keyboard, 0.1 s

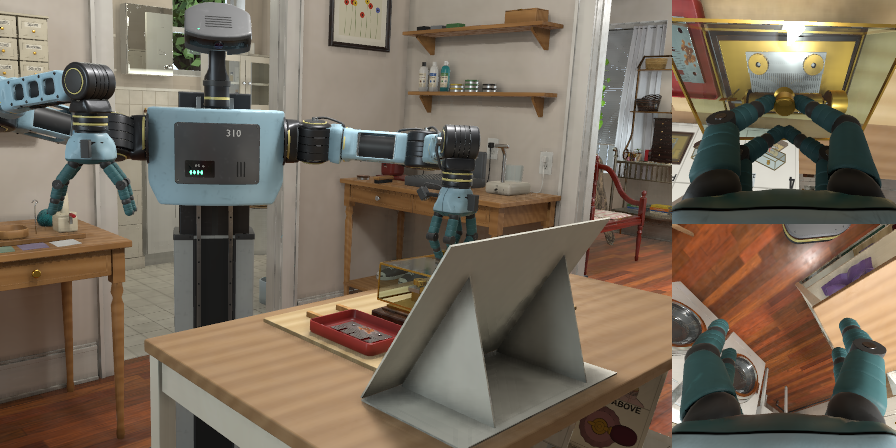R -434 195 1191, 0 100 0, 99 0 14, 112, tips 19 -66 131, 19 66 131, -19 66 131, -19 -66 131. L 239 282 1288, -1 100 -2, 71 3 70, 15, tips 19 16 130, 19 -15 130, -19 -5 127, -19 5 127. Base. Camera 435, 1 18 98, 100 -3 0

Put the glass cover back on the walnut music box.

L> x15 thumb 0 1 1 ring 0 1 1
